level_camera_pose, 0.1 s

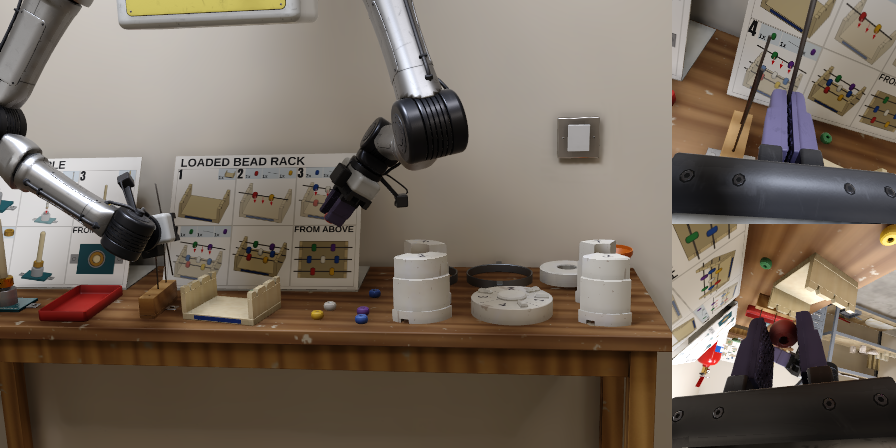R -20 343 1686, -60 79 8, 29 32 -90, 23. L -346 356 1663, 16 18 97, 98 -18 -12, 2. Base. Camera 1379, -1 21 98, 100 4 0
R495586671440579508529532410023 L413589666516518597598482488002 B500500500

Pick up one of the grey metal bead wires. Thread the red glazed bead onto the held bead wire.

R488579677414550513513545411017 L420587671499541591594468516000
